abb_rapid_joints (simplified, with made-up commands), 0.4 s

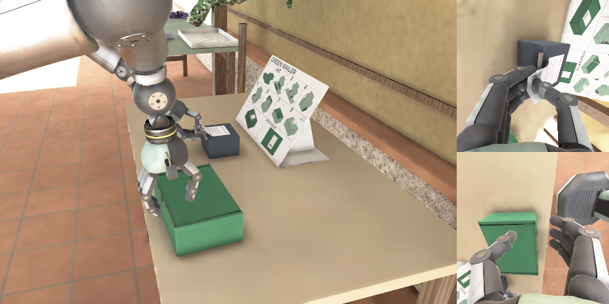R joints 112 28 -120 118 -65 4 -2, 469 -129 167, 8 -1 -100, -100 1 -8, 56, tips 0 -38 145, 23 36 146, 0 36 147, -23 36 146. L joints 88 59 -122 95 -14 -23 -71, 681 352 81, 70 -8 -71, 70 -7 71, 0, tips 0 8 143, 23 -3 144, 0 -9 147, -23 -3 145. Torso joints 751. Base. Camera 318 -783 631, 34 81 -47, 92 -38 1
T_ROB_R: MoveAbsJ [112.5,28.3,-119.9,118.4,-64.5,3.7,-2.3], v10, fine, tool0;
T_ROB_R: g_MoveTo 56.2;
T_ROB_R: Set_thumb [0.0,-37.8,145.2];
T_ROB_R: Set_index [23.0,36.2,146.5];
T_ROB_R: Set_middle [0.0,36.2,146.5];
T_ROB_R: Set_ring [-23.0,36.3,146.4];
T_ROB_L: MoveAbsJ [88.2,59.3,-122.2,95.3,-13.9,-22.7,-71.0], v10, fine, tool0;
T_ROB_L: g_MoveTo 0.0;
T_ROB_L: Set_thumb [0.0,7.6,143.3];
T_ROB_L: Set_index [23.0,-3.4,144.4];
T_ROB_L: Set_middle [0.0,-8.6,146.5];
T_ROB_L: Set_ring [-23.0,-3.2,144.5];
Set_torso [750.8];
Set_base [0.0,0.0,0.0];

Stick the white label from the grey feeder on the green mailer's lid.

T_ROB_R: g_MoveTo 56.9;
T_ROB_R: Set_thumb [0.0,-38.2,145.2];
T_ROB_R: Set_index [23.0,36.3,146.5];
T_ROB_R: Set_middle [0.0,36.3,146.6];
T_ROB_R: Set_ring [-23.0,36.7,146.4];
T_ROB_L: MoveAbsJ [88.6,59.4,-122.0,95.4,-14.7,-22.6,-70.7], v10, fine, tool0;
T_ROB_L: Set_thumb [0.0,-3.4,138.2];
T_ROB_L: Set_index [23.0,-0.6,143.5];
T_ROB_L: Set_middle [0.0,2.7,141.9];
T_ROB_L: Set_ring [-23.0,0.9,142.9];
Set_base [0.1,0.0,0.0];
